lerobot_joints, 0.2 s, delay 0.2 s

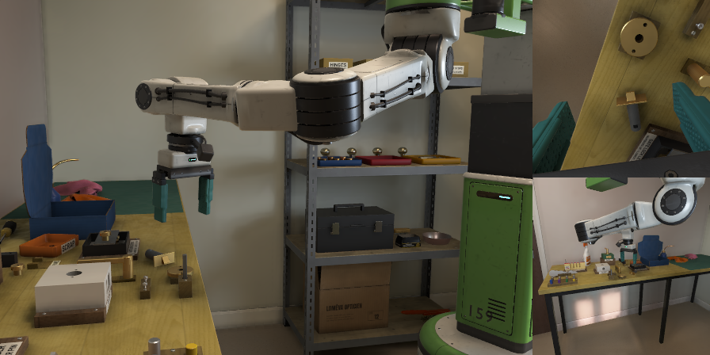R joints -21 77 88 99 -78 -89 6, 728 -253 123, 1 -8 -100, 99 12 0, 94. Torso joints 389. Base. Camera 1176 593 318, -61 -78 -13, -79 61 1
{"j1.pos": -20.7, "j2.pos": 76.7, "j3.pos": 87.9, "j4.pos": 98.8, "j5.pos": -77.8, "j6.pos": -89.2, "j7.pos": 6.0, "grip.pos": 100, "t1.pos": 389.1, "forward.pos": 0.0, "left.pos": 0.0, "turn_left.pos": 0.0}

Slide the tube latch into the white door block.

{"j1.pos": -15.2, "j2.pos": 73.5, "j3.pos": 89.3, "j4.pos": 91.3, "j5.pos": -74.2, "j6.pos": -86.1, "j7.pos": 8.4, "grip.pos": 55, "t1.pos": 389.0, "forward.pos": -0.2, "left.pos": -0.1, "turn_left.pos": 0.0}
